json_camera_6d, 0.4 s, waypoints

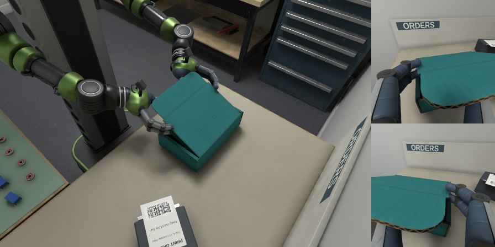R -35 -8 669, 87 49 -11, -44 63 -65, 47, tips 0 -33 145, 12 32 146, -12 31 146. L 65 -100 745, 59 74 -32, -80 52 -29, 48, tips 0 33 145, 12 -32 147, -12 -32 146. Base. Camera 1447, 2 -62 -78
{"right": {"position": [-0.035, -0.008, 0.669], "rotation": [0.249, -0.607, -0.755, -0.435, 0.626, -0.647], "gripper": 0.047, "thumb": [0.000, -0.033, 0.145], "index": [0.012, 0.032, 0.146], "middle": [-0.012, 0.031, 0.146]}, "left": {"position": [0.065, -0.100, 0.745], "rotation": [0.050, -0.425, -0.904, -0.805, 0.519, -0.288], "gripper": 0.048, "thumb": [0.000, 0.033, 0.145], "index": [0.012, -0.032, 0.147], "middle": [-0.012, -0.032, 0.146]}, "base": [0.000, 0.000, 0.000]}

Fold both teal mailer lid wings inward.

{"right": {"position": [-0.049, 0.005, 0.672], "rotation": [0.196, -0.650, -0.734, -0.445, 0.608, -0.658], "gripper": 0.042, "thumb": [0.000, -0.033, 0.145], "index": [0.012, 0.032, 0.146], "middle": [-0.012, 0.021, 0.145]}, "left": {"position": [0.071, -0.104, 0.763], "rotation": [-0.002, -0.469, -0.883, -0.799, 0.532, -0.280], "gripper": 0.043, "thumb": [0.000, 0.033, 0.145], "index": [0.012, -0.031, 0.147], "middle": [-0.012, -0.021, 0.145]}, "base": [0.000, 0.000, 0.000]}
